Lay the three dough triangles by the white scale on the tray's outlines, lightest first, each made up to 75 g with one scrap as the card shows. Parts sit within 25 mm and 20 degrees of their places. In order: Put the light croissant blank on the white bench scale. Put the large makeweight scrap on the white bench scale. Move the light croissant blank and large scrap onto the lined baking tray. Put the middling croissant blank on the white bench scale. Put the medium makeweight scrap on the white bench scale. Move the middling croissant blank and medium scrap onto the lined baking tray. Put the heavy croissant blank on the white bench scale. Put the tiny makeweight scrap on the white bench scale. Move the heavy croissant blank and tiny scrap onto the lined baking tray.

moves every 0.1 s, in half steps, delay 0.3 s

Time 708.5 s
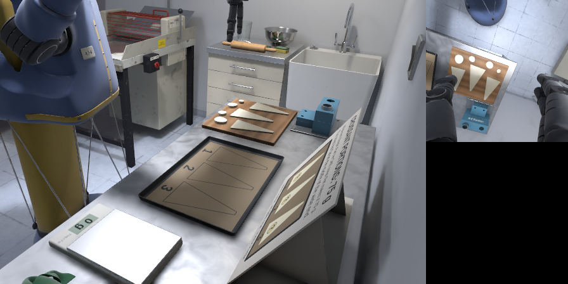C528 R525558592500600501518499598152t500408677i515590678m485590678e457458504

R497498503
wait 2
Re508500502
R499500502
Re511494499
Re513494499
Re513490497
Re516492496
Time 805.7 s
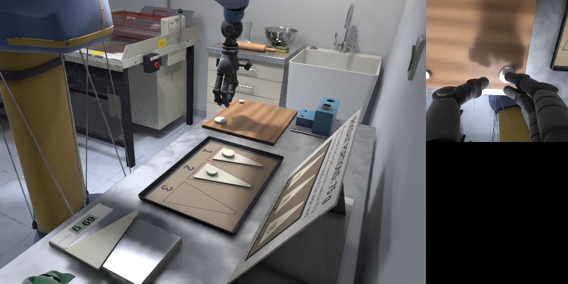C528 R522613549499600500454499411030t500472676i515524677m485525677e485489454

R547494620e533494618
R543504617
R539520601
R526546575
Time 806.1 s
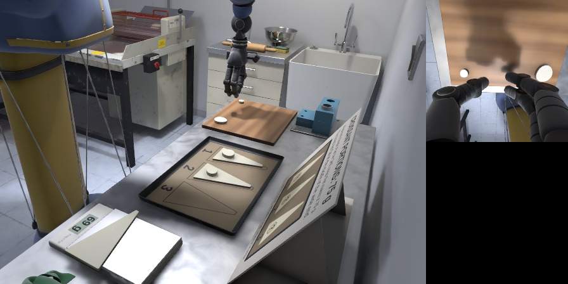C528 R531613571499600500454499411031t500472676i515525678m485526678e494486480

R513550543
R504540516
R499522502
R498506499
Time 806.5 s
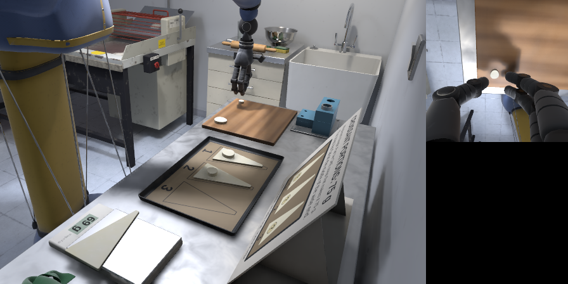C528 R540619592499600499454499411031t500472676i515525678m485526678e499491502

hold
hold
hold
hold
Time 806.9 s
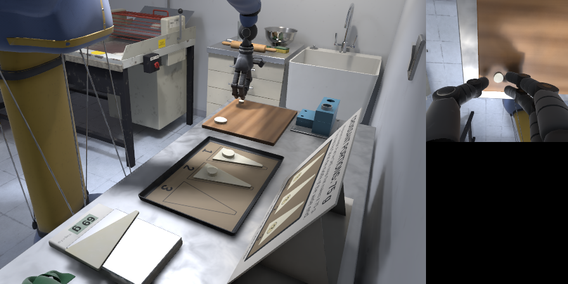C528 R540623593500600500454500411031t500472676i515525678m485526678e499494504

R498500499
hold
hold
R499498502
hold
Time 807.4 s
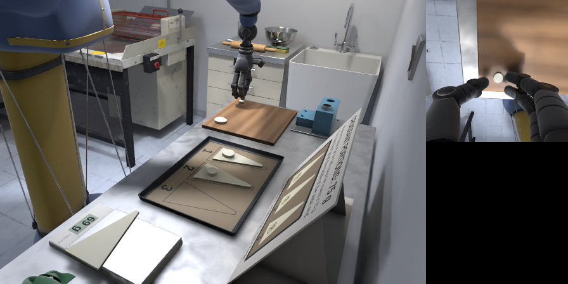C528 R540624593500600500454500411031t500472676i515525678m485526678e499495504

hold
R499512502
R499524502
R498528501
R497524503t500503500i500497500m500497500
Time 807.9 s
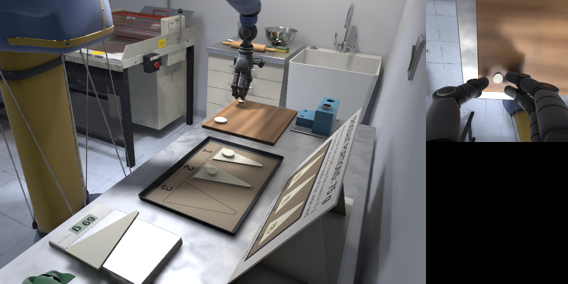C528 R540624593500600500454500411031t500472676i515525678m485526678e499495504

R499514502t500504500i500496500m500496500
R499504502t500504500i500496500m500496500
Rt500504500i500496500m500496500
Rt500504500i500496500m500496500
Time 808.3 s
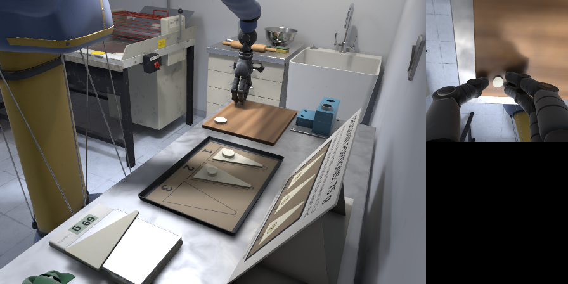C528 R540629593500600500454500411030t500473676i515525678m485526678e499498505

Rt500504500i500496500m500496500
Rt500504500i500496500m500496500
Rt500505500i500496500m500496500
Ri500496500m500496500
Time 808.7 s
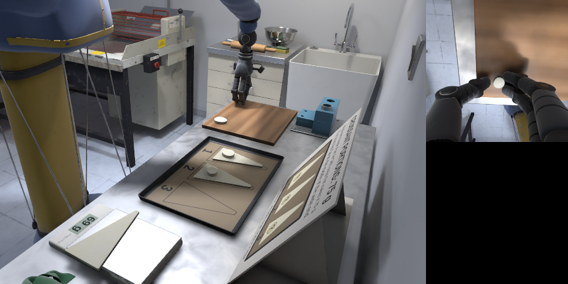C528 R541629593500600500454500411022t500476676i515521678m485521678e499499505

Rt500502500i500496500m500496500
Ri500499500m500499500
Rt500505498i500498499m500499499
R496502499t500506498m500498499
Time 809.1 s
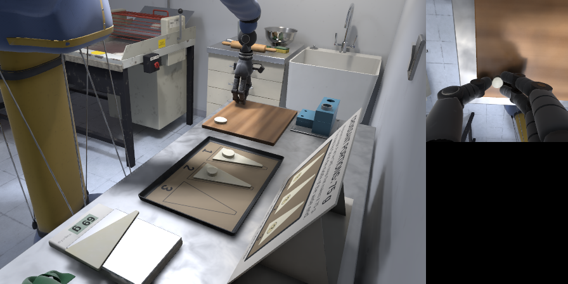C528 R541629593500600501454501411016t500478677i515516678m485517678e499499504

R496488499i500497499m500497499
R497468497
R495438488m500498499
R485418471t500503499
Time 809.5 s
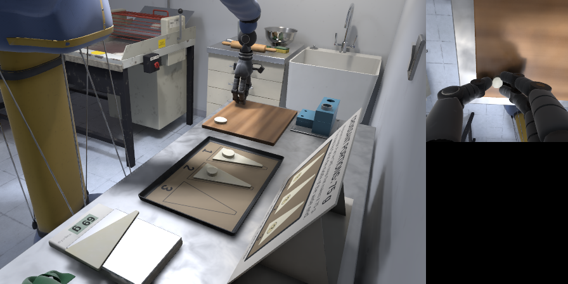C528 R541629593500600501454501411014t500479676i515515678m485515678e499499504

R468430432
R454452393
R446478368t500504499e470474370
R446492361e463482366
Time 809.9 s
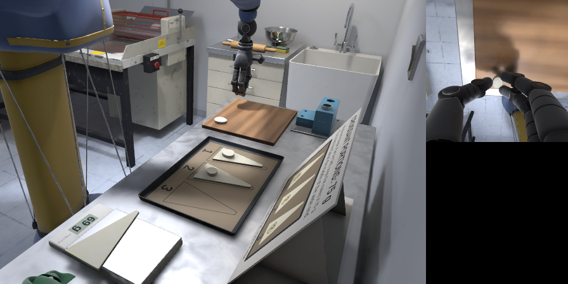C528 R539616589501600500454500411012t500480676i515515678m485515677e498491499

R443500363i500496499m500497500e456492368
R443498365e449492371
R443498365t500504499m500497499e443488373
R443500365
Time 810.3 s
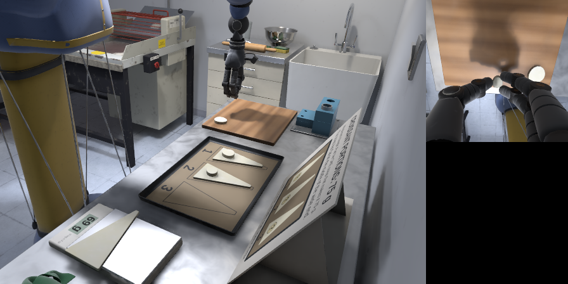C528 R527613561501600500454501411012t500481676i515515678m485515677e492485473

R444500367t500503499i500497499m500498499
R445498365
R443498365
R443498365e406492388
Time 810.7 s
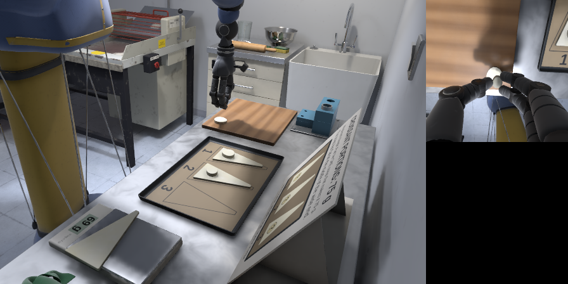C528 R516613533501600500454501411011t500480677i515515678m485514678e480482446

R444496367e398490392
R444496367e394490400
R444498367
R444498367
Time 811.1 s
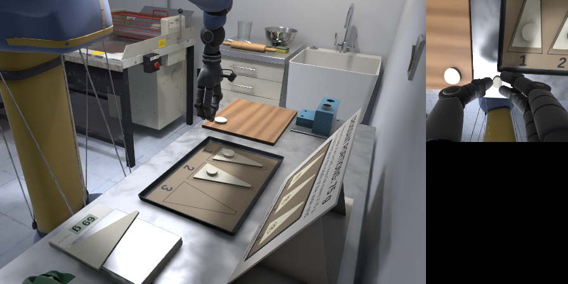C528 R504613504501600500454501411012t500480677i515515678m485514678e462481421

R443500365
R444496367e371502424
R443496365e367498432
R444496367e370504443
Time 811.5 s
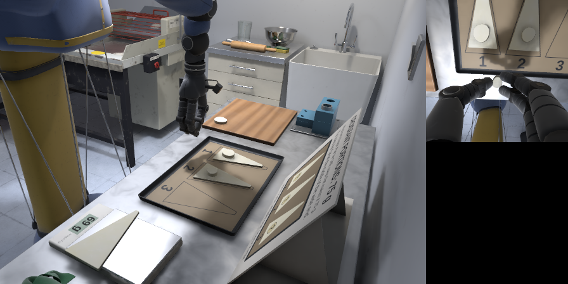C528 R492613476500600500454501411012t500480677i515515678m485514678e437480401

R444496367e367506448
R445498365t500504499e371510457
R445498365t500503499
R445496365498502499500t500504499i500496499
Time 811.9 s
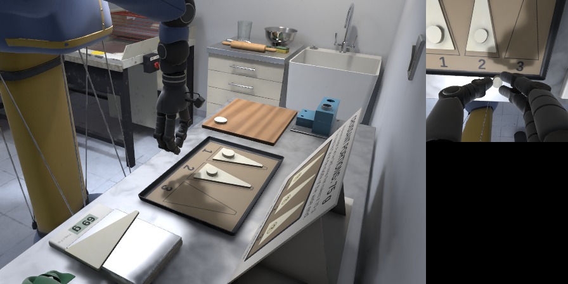C528 R481613451500600501454501411012t500480677i515515678m485514678e409480386

R444496367i500496498m500497499
R445496365t500505498
R446496368i500496498
R444498367
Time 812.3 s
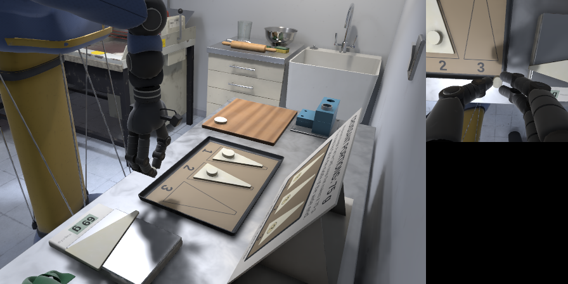C528 R469613422500600501454501411012t500480677i515515678m485514678e381483378

R444502367t500504499
R447510372
R460534402
R475556438
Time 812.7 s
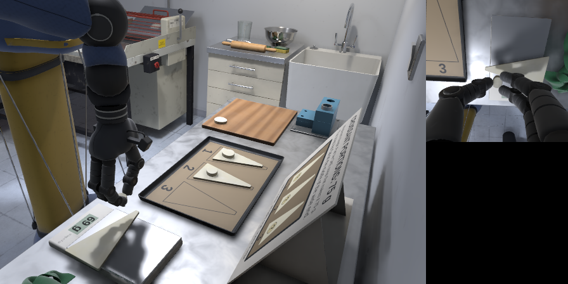C528 R456613390500600501453501412011t500481676i515514678m485514678e358488376

R489556472
R498540493t500503499i500497499m500498499
R501518504t500501500i500499500m500499500
Rt500499500i500501500m500501500
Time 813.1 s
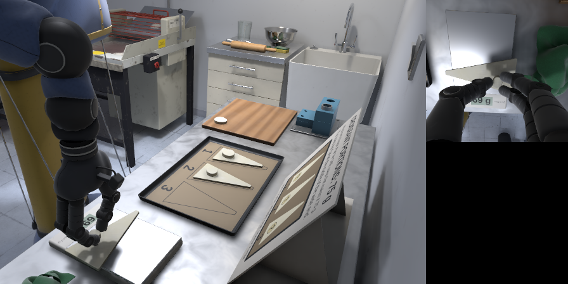C528 R448622371500600501453501412011t500481677i515514677m485514678e350490377

Rt500498500i500502500m500502500
Rt500496500i500503500m500504500
Rt500495500i500504500m500505500
Rt500489500i500511500m500511500
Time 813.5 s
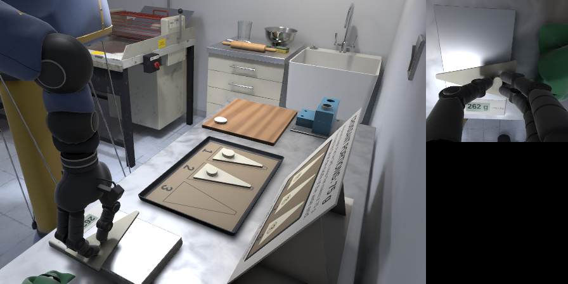C528 R448625371500600500453500412013t500480677i515515678m485515678e351491377

Rt500488500
Rt500489500
R498498501
Rt500500501
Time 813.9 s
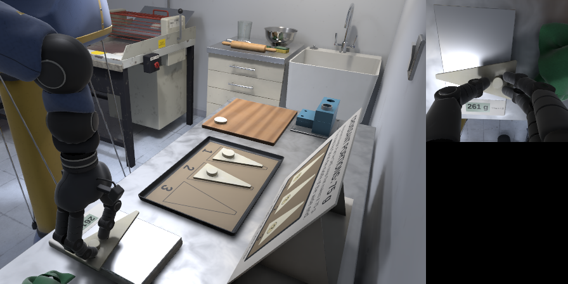C528 R448625371500600500453500412023t500475676i515521678m485521678e351491377

Rt500502500i500499500m500499500
R499496504t500504500i500498500m500498500
R497490503t500503499i500499500m500499500
R497484503t500499500i500505500m500505500
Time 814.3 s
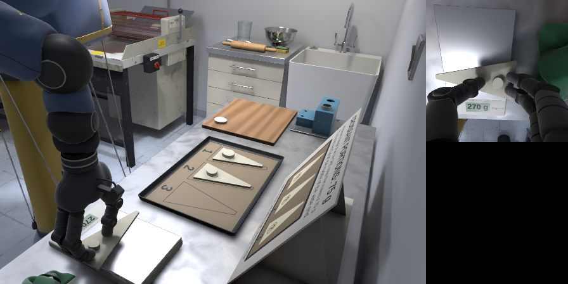C528 R448625371500600500453500412039t500466677i515527678m485527678e352491377

R499476504t500488500i500516500m500516500
R502472507t500480500i500524500m500524500
R507476514t500475500i500527500m500528500
R509482521t500474500i500528500m500528500
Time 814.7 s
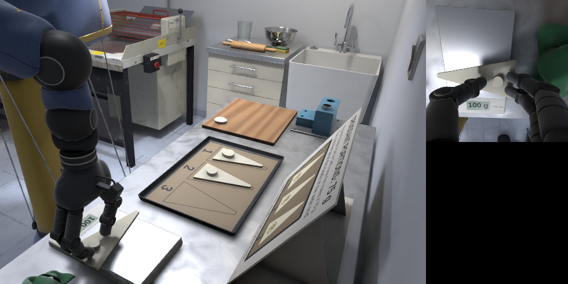C528 R448624371500600500453500412039t500467676i515529678m485529678e351491377

R512490526t500477500i500527500m500527500
R511494528t500474500i500525500m500525500
R511498528t500476500i500520500m500520500
R511498528t500476496i500525494m500524494
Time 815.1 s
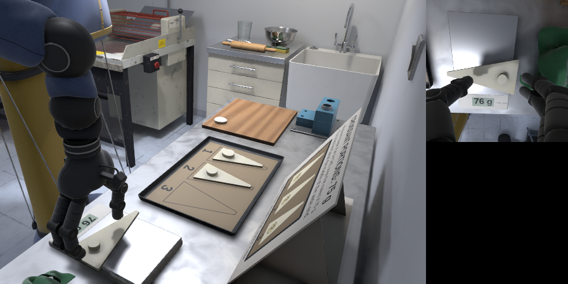C528 R449620373500600500453500412095t500441677i515558678m485558678e350491377

R509498527t500484495m500518494
R508498525t500490495i500512495m500512495
R506498516t500493496
R502496507
